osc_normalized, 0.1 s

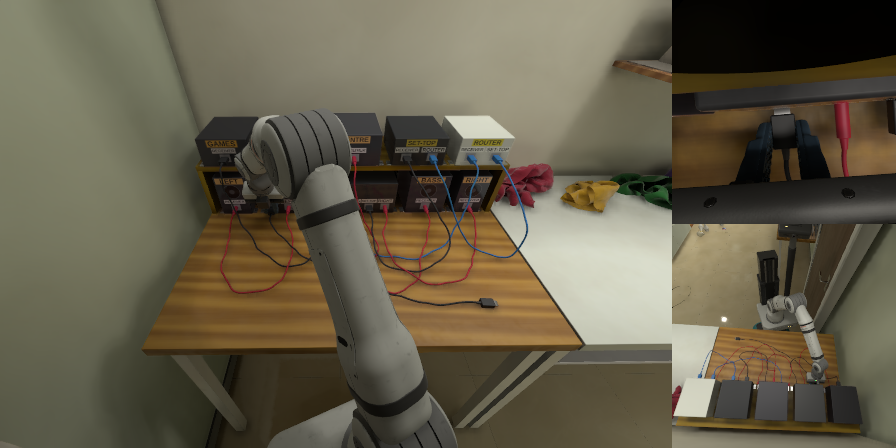R 723 59 819, 35 -12 -93, -35 -94 0, 20. Base. Head -21 41. Camera 1 120 1359, 70 -27 -65, -36 -93 0

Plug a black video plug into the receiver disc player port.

[0.024, -0.009, 0.001, 0.000, 0.000, 0.000, 1.00, 0.000, 0.000, 0.000, 0.000, 0.000]
